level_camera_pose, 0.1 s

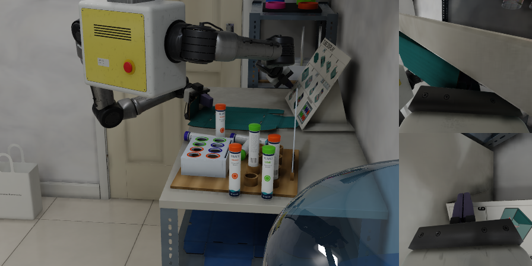R 376 598 2285, 61 64 46, 72 -70 2, 0. L 36 622 2099, 66 17 -73, 74 -1 67, 0. Base. Camera 1528, 0 34 94, 100 0 0
R594649821561564546572430502000 L509656775566517427574499567000 B500500500

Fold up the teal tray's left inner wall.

R594650821561564546572430502005
